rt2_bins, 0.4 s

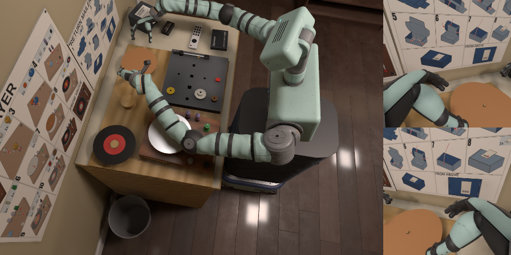R 721 -260 95, 1 71 -70, 100 -7 -5, 70, tips 12 -2 105, 20 80 106, 5 80 105. L 721 -74 98, 1 -70 -71, -100 -5 3, 70, tips 13 2 105, 18 -81 105, 3 -81 105. Base. Camera 393 569 1095, 2 -39 -92, -99 -16 4

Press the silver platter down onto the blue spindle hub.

0 128 128 121 128 128 128 33 128 128 128 128 128 128 128 128 128 128 128 121 128 128 128 33 128 128 128 128 128 128 128 128 128 128 128 128
